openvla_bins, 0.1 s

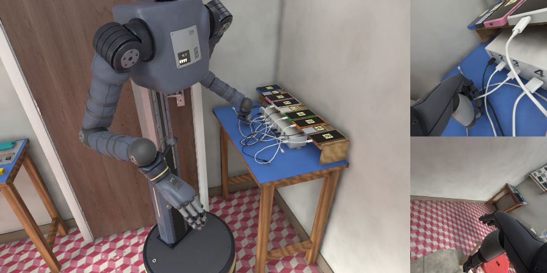R -56 219 794, 5 84 54, 87 22 -43, 96, tips 15 -12 123, 21 106 124, 4 106 125, -13 107 122, -28 104 102. L 247 -74 1611, 12 79 60, 1 60 -80, 0, tips 17 -40 106, 20 -51 107, 6 -44 71, -10 -40 63, -21 -39 57. Base. Camera 830, -5 -84 -54

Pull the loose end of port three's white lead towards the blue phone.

128 128 128 128 128 128 255 128 128 128 128 128 128 128 128 128 128 128 128 128 128 128 127 121 128 128 124 123 0 128 128 128 128 128 128 128 128 128 128 128 128 128 128 128 128 128 128
